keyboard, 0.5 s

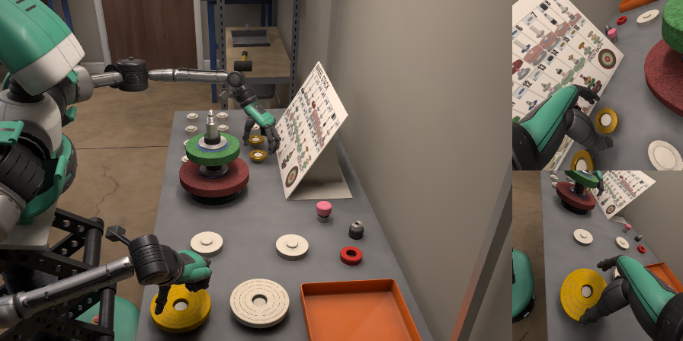R -152 716 683, -14 98 10, 58 0 82, 96, tips 15 -12 123, 23 105 125, 6 106 125, -10 40 66, -21 39 60. L 11 740 1323, -6 99 -9, -85 0 52, 80, tips 15 1 124, 24 -94 125, 6 -95 125, -10 -40 66, -21 -40 59. Base. Camera 1574, 0 53 85, 100 0 0

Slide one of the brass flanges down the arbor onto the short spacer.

L> a1 f22 s1 x1 thumb 0 -1 0 index 0 1 0 middle 0 2 0
